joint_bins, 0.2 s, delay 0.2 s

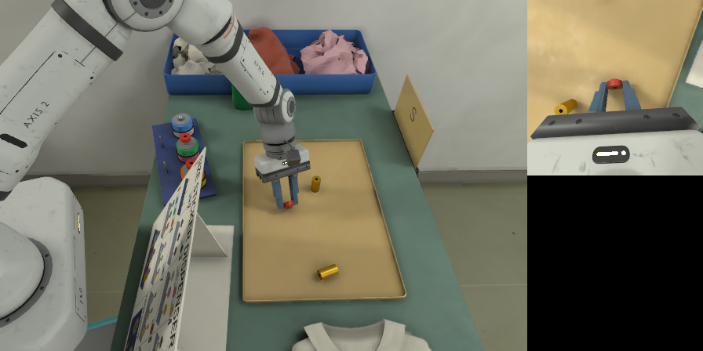R joints -18 51 98 -34 43 132, 597 88 31, 3 -39 -92, -100 -6 0, 25. Torso joints 489. Base. Camera 365 -398 720, 22 62 -75, 95 -32 1

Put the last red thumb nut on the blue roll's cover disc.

140 124 132 176 116 76 52 128 128 128 128
